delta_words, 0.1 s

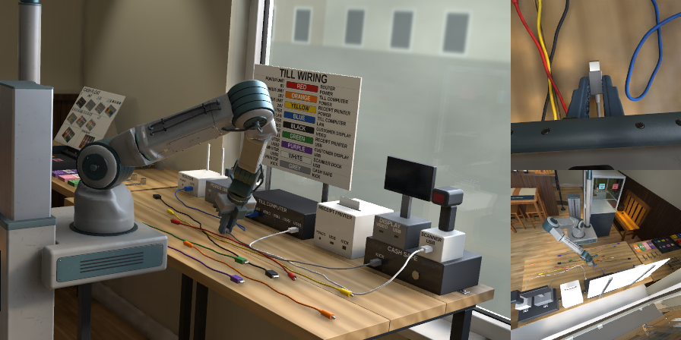R -45 575 1994, -24 88 40, 86 0 52, 14. Base. Camera 1410, 1 19 98, 100 -7 0

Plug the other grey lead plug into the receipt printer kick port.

R down 1 tipaway 0 close 14 B500500500
